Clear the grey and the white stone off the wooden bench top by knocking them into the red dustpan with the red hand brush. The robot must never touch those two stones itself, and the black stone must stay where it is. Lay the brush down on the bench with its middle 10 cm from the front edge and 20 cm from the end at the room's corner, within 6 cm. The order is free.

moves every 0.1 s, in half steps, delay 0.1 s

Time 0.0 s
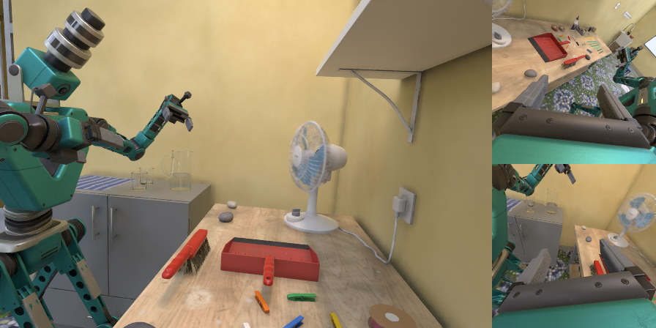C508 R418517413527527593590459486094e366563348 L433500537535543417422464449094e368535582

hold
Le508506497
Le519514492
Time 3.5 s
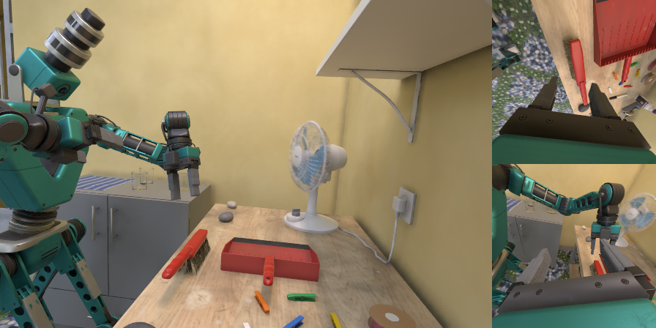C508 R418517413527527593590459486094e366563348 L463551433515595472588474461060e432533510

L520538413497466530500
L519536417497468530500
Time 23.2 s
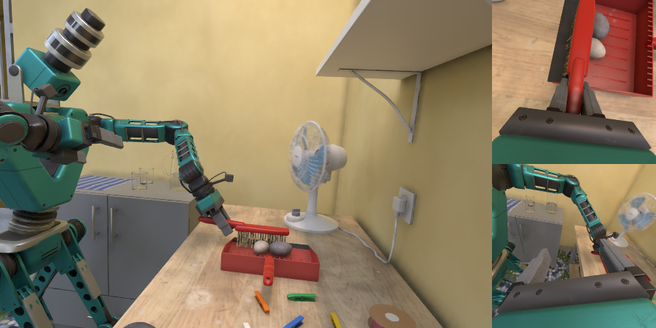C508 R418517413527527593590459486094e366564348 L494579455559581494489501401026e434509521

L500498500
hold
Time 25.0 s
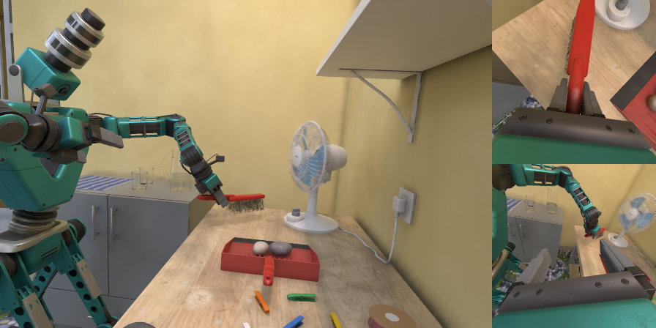C508 R418517413527527593590459486094e366563348 L483570502547581534559499419026e426503546

L490542535502482500500e500516502
L496546519500492500500
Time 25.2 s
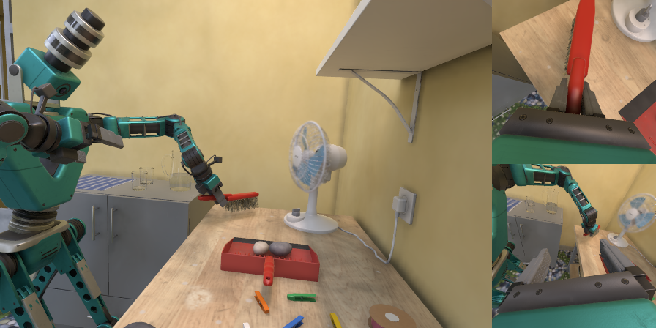C508 R418517413527527593590459486094e366564348 L482574507544581539567500426026e426504547

L498538504
L498520500
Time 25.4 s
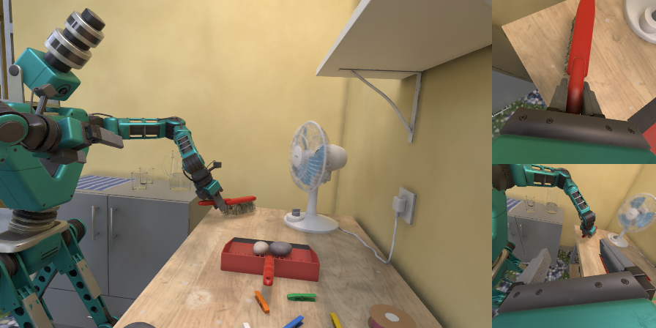C508 R418517413527527593590459486094e366564348 L482579509543581540568499427026e426507547

hold
hold
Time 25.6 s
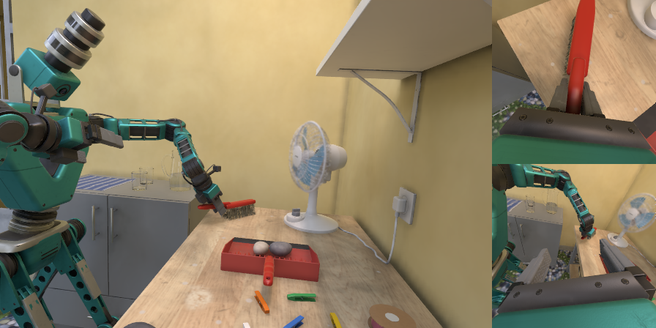C508 R418517413527527593590459486094e366564348 L481581509543581540568499427026e426507547

L500500500502498502536
hold
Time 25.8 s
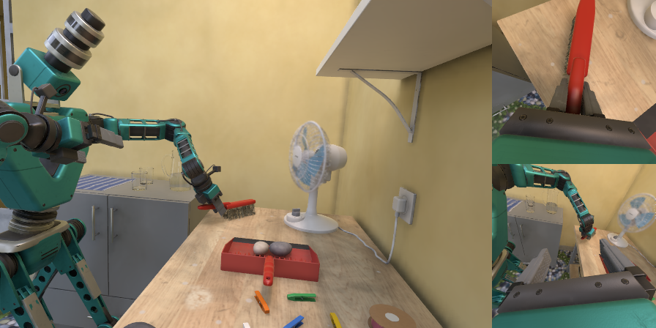C508 R418517413527527593590459486094e366564348 L481581509543581540568500427026e426507546

L500500498500500500500
hold
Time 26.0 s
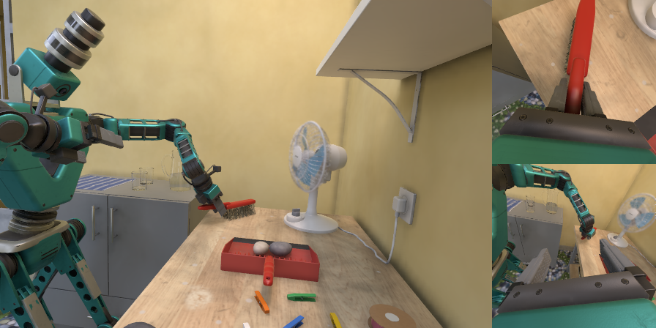C508 R418517413527527593590459486094e366564348 L481581509542581541569501428037e426507546

L500500500
hold
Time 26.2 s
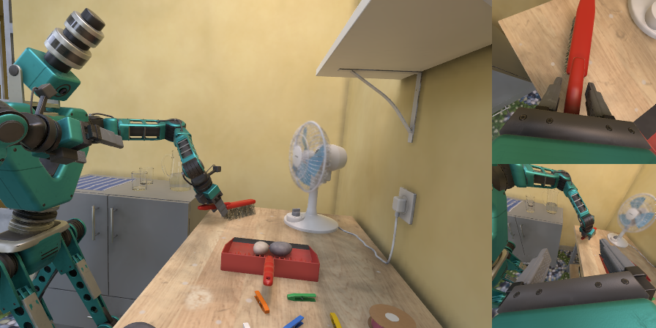C508 R418517413527527593590459486094e366564348 L481581508543581541569500427055e426507546

hold
hold
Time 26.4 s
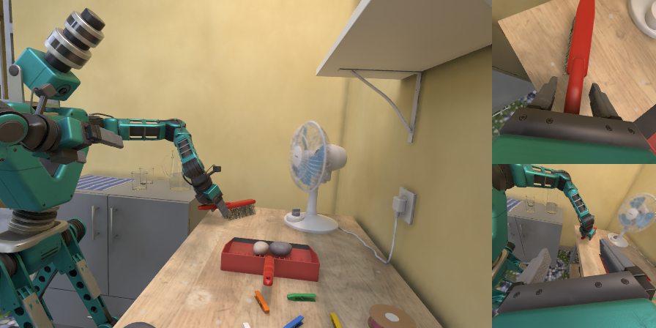C508 R418517413527527593590459486094e366564348 L481581508543581540569500427062e426507546

L500496500
L500474500
L498446498
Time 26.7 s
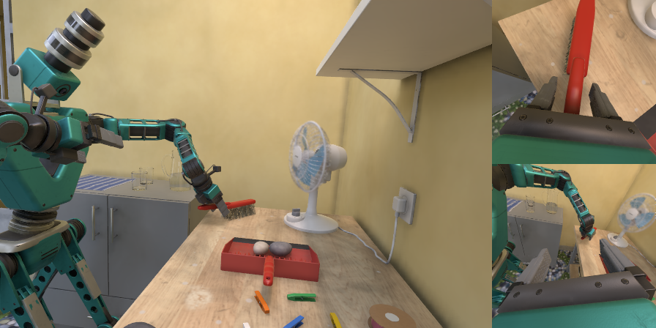C508 R418517413527527593590459486094e366564348 L481580508542581541569500427062e426506546

L491424491504500496500
L482414482509500491500
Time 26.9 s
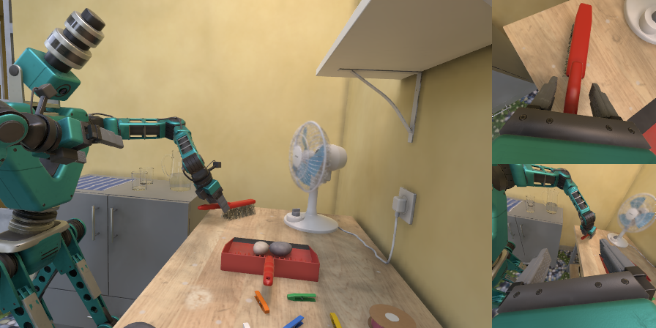C508 R418517413527527593590459486094e366564348 L481572508543581541569500427062e425503547

L475416477511500489500e501458488
L471426475511500489500e503458477
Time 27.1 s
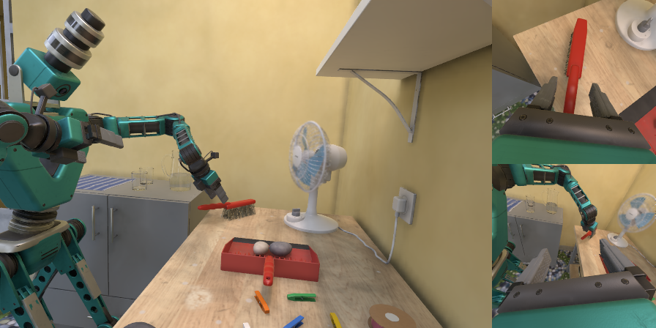C508 R418517413527527593590459486094e366563348 L479563506546577544569500427062e425498546

L475444479511500491500
L484462484507500493500
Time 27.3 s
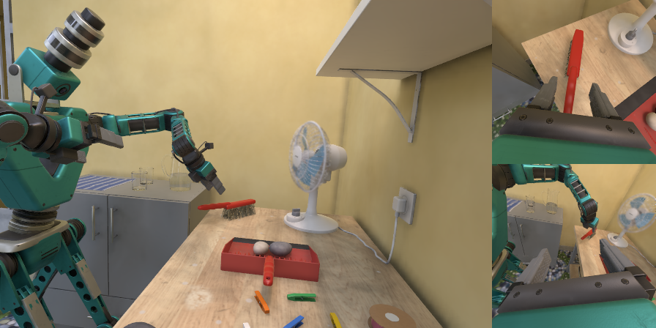C508 R418517413527527593590459486094e366564348 L475555503550573547568500427062e425494544

L493480491
L498494498
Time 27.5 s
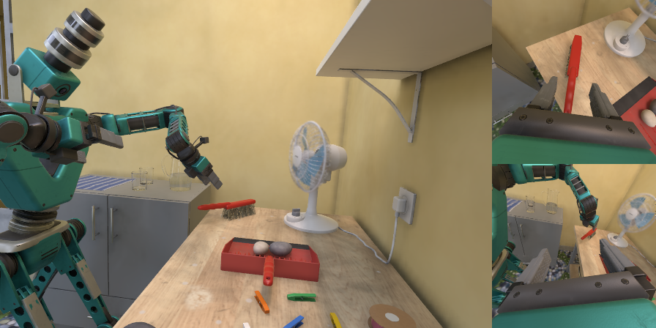C508 R418517413527527593590459486094e366563348 L474551501551571548568500427062e426493543

hold
hold
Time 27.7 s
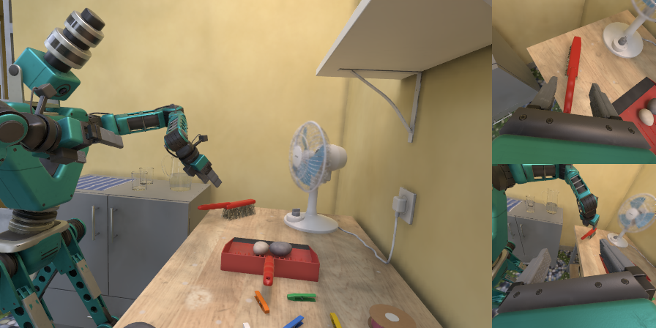C508 R418517413527527593590459486094e366563348 L474551501551571548569500427062e425493543

hold
hold
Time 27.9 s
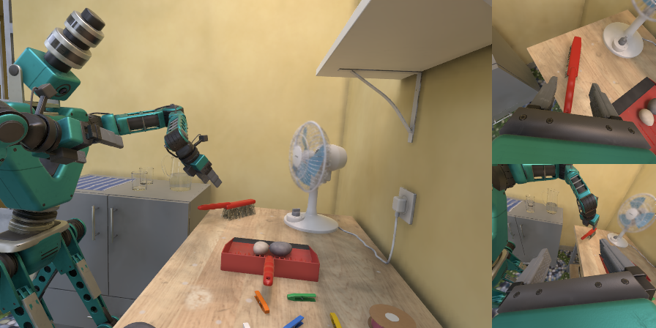C508 R418517413527527593590459486094e366563348 L474551501551571548569500427062e425493543

L500502500
hold
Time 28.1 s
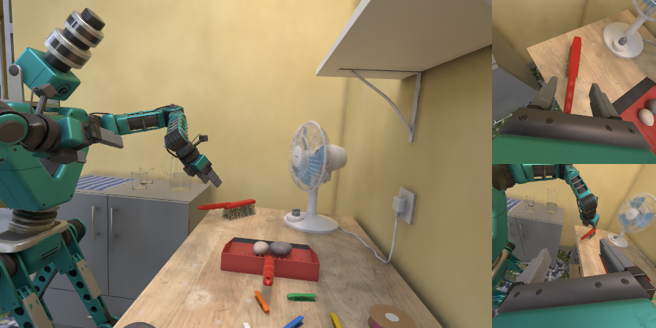C508 R418517413527527593590459486094e366563348 L474551501551571548569500427062e425493543

hold
hold
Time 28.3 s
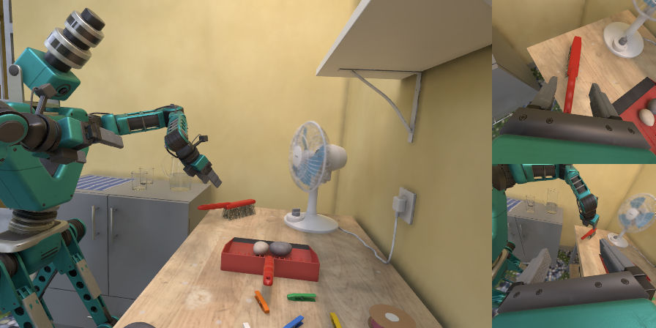C508 R418517413527527593590459486094e366563348 L474551501551571548569500427062e425493543

done
